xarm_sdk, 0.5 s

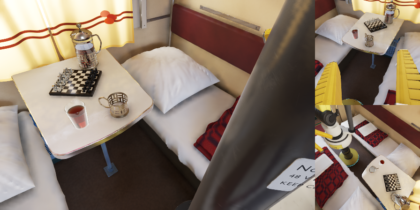R 289 68 368, 23 81 -54, 97 -20 12, 111. Camera -94 253 558, 71 7 -70, 13 -99 3
arm.set_servo_cartesian([289.0, 68.4, 367.7, 167.9, -56.2, 88.5])
arm.set_gripper_position(850)

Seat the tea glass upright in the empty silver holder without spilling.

arm.set_servo_cartesian([295.9, 161.6, 323.1, 175.6, -52.5, 96.5])
